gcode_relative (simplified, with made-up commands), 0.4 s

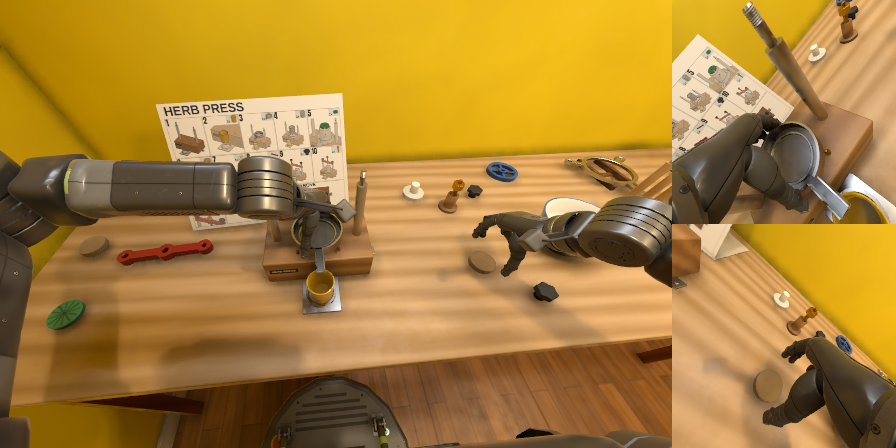R 369 -378 58, 0 0 -100, 100 6 0, 85, tips 15 -3 124, 24 97 126, 6 96 125, -10 41 66, -22 39 59. L 430 7 91, -1 -1 -100, -93 38 1, 96, tips 15 15 122, 22 -112 121, 4 -107 125, -12 -101 122, -28 -100 104. Base. Head -5 45. Camera 104 -9 488, 65 -6 -76, -8 -100 0

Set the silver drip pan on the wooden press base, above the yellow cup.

T1 G91 G1 X0.3 Y0.0 Z-0.1 A0.0 B0.0 C0.0 S84.8
T2 G91 G1 X0.1 Y1.1 Z26.3
T2 M100 (thumb) 0.0 10.6 -6.7
T2 M100 (index) 0.2 -9.9 -6.5
T2 M100 (middle) -0.3 -10.9 -7.1
T2 M100 (ring) -0.2 -13.6 -5.1
T2 M100 (little) -0.1 -11.9 -8.1
